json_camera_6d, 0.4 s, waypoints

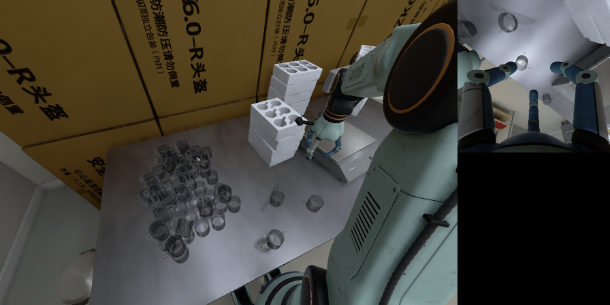R 318 -3 623, 1 69 73, 76 -47 44, 63, tips 0 -39 147, 34 20 146, -34 19 146. Base. Head -22 47. Camera 1505, 0 -68 -73
{"arm": {"position": [0.318, -0.003, 0.623], "rotation": [-0.645, -0.552, 0.529, 0.764, -0.472, 0.439], "gripper": 0.063, "thumb": [0.000, -0.039, 0.147], "index": [0.034, 0.020, 0.146], "middle": [-0.034, 0.019, 0.146]}, "base": [0.000, 0.000, 0.000], "head": [-0.387, 0.820]}

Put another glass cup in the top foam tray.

{"arm": {"position": [0.177, -0.007, 0.654], "rotation": [-0.916, -0.288, 0.278, 0.400, -0.668, 0.628], "gripper": 0.062, "thumb": [0.000, -0.039, 0.147], "index": [0.034, 0.020, 0.146], "middle": [-0.033, 0.019, 0.146]}, "base": [0.000, 0.000, 0.000], "head": [-0.386, 0.820]}
